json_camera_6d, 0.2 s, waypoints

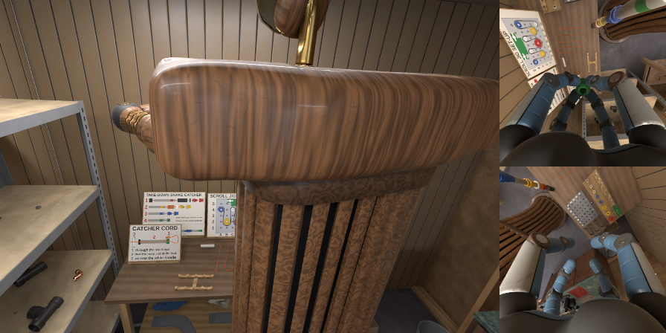R 327 -88 1127, -5 92 39, 98 -2 18, 49, tips 0 -34 179, 35 0 179, 0 34 179, -35 0 179. L -83 -25 1111, -6 92 39, 66 33 -68, 22, tips 0 21 178, 20 1 179, -1 -21 178, -22 0 179. Base. Camera 1127, 5 -92 -39
{"right": {"position": [0.327, -0.088, 1.127], "rotation": [-0.174, -0.390, 0.904, 0.983, -0.021, 0.181], "gripper": 0.049, "thumb": [0.000, -0.034, 0.179], "index": [0.035, 0.000, 0.179], "middle": [0.000, 0.034, 0.179], "ring": [-0.035, 0.000, 0.179]}, "left": {"position": [-0.083, -0.025, 1.111], "rotation": [0.751, -0.221, 0.622, 0.658, 0.330, -0.677], "gripper": 0.022, "thumb": [0.000, 0.021, 0.178], "index": [0.020, 0.001, 0.179], "middle": [-0.001, -0.021, 0.178], "ring": [-0.022, 0.000, 0.179]}, "base": [0.000, 0.000, 0.000]}

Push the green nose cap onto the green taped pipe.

{"right": {"position": [0.327, -0.088, 1.127], "rotation": [-0.174, -0.391, 0.904, 0.983, -0.021, 0.180], "gripper": 0.049, "thumb": [0.000, -0.034, 0.178], "index": [0.035, 0.000, 0.179], "middle": [0.000, 0.035, 0.179], "ring": [-0.035, 0.000, 0.178]}, "left": {"position": [-0.059, -0.060, 1.078], "rotation": [0.743, -0.227, 0.630, 0.668, 0.320, -0.672], "gripper": 0.008, "thumb": [-0.001, 0.006, 0.170], "index": [0.001, 0.000, 0.168], "middle": [-0.002, -0.003, 0.168], "ring": [-0.001, 0.001, 0.167]}, "base": [0.000, 0.000, 0.000]}
